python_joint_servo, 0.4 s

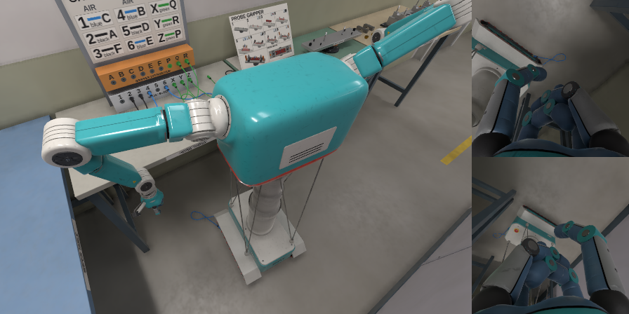R joints 41 140 -81 125 -64 48 -2, 166 -587 969, 1 0 -100, -98 18 -1, 0, tips 0 18 95, 15 0 123, 0 -16 67, -15 0 123. L joints 38 97 -116 123 -157 26 162, 106 492 705, -1 -1 -100, 10 99 -1, 0, tips 0 -18 95, 15 0 123, 0 16 67, -15 0 123. Torso joints 449. Base. Camera -424 404 1597, 55 -29 -78, -45 -89 1
right.servo_j([0.722, 2.450, -1.416, 2.179, -1.117, 0.846, -0.030])
right.gripper.move(0.000)
right.move_thumb(0.000, 0.018, 0.095)
right.move_index(0.015, 0.000, 0.123)
right.move_middle(0.000, -0.016, 0.067)
right.move_ring(-0.015, 0.000, 0.123)
left.servo_j([0.659, 1.691, -2.021, 2.153, -2.746, 0.449, 2.820])
left.gripper.move(0.000)
left.move_thumb(0.000, -0.018, 0.095)
left.move_index(0.015, 0.000, 0.123)
left.move_middle(0.000, 0.016, 0.067)
left.move_ring(-0.015, 0.000, 0.123)
torso.move(0.449)
base.move(0.000, 0.000, 0.000)

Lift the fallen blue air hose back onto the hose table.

right.servo_j([0.723, 2.450, -1.416, 2.178, -1.117, 0.848, -0.031])
right.move_thumb(0.000, 0.023, 0.084)
right.move_middle(0.000, -0.016, 0.075)
left.servo_j([0.310, 1.356, -1.639, 1.937, -2.765, 0.595, 2.772])
left.move_thumb(0.000, -0.024, 0.085)
left.move_middle(0.000, 0.017, 0.076)
